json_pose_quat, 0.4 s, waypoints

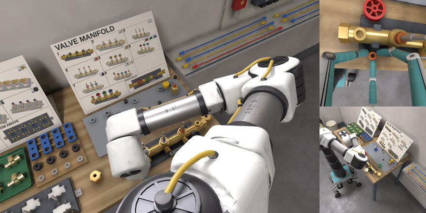R 289 -213 26, 23 -9 -97, -28 -96 3, 20, tips 0 -17 199, 14 8 200, -14 8 199. Base. Camera 10 -193 769, 55 -20 -81, -38 -92 -3
{"arm": {"position": [0.289, -0.213, 0.026], "rotation": [0.030, 0.982, -0.141, 0.119], "gripper": 0.020, "thumb": [0.000, -0.017, 0.199], "index": [0.014, 0.008, 0.200], "middle": [-0.014, 0.008, 0.199]}, "base": [0.000, 0.000, 0.000]}

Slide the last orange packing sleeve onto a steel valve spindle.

{"arm": {"position": [0.291, -0.213, 0.022], "rotation": [0.029, 0.982, -0.140, 0.120], "gripper": 0.002, "thumb": [0.000, -0.013, 0.199], "index": [0.009, 0.005, 0.198], "middle": [-0.010, 0.006, 0.199]}}
